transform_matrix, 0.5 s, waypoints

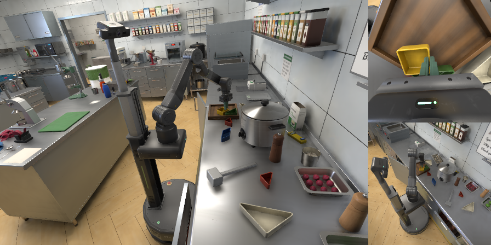R 480 399 64, 0 0 -100, 71 70 0, 3. Base. Camera 398 -993 715, -18 86 -48, 98 14 -11
matrix: -0.699 0.715 0.001 0.480 0.715 0.699 -0.003 0.399 -0.003 -0.002 -1.000 0.064; gripper: 0.003
base: 0.000 0.000 0.000

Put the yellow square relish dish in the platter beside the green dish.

matrix: -0.702 0.713 0.002 0.480 0.713 0.702 -0.002 0.398 -0.003 0.000 -1.000 0.055; gripper: 0.000
